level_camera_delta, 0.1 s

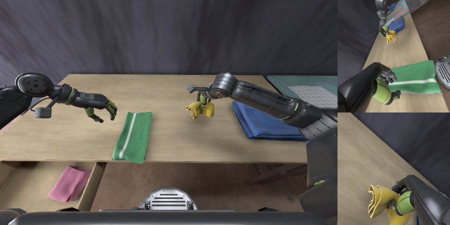R 167 416 417, 1 100 0, -1 0 100, 14, tips 10 34 123, 22 62 126, 5 63 126, -12 61 122, -28 56 109. L -265 378 296, 1 100 1, -91 1 -41, 27, tips 15 -25 124, 21 -68 126, 4 -68 125, -13 -69 122, -28 -71 110. Base. Head 0 49. Camera 1358, 0 75 66, 100 0 0

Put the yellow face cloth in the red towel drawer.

R500500500500500500487t509532486i498481492m500488495r500494498l500500500 L500500500500500500501t500501500i500499499m500499500r500500500l500500500 B500500501
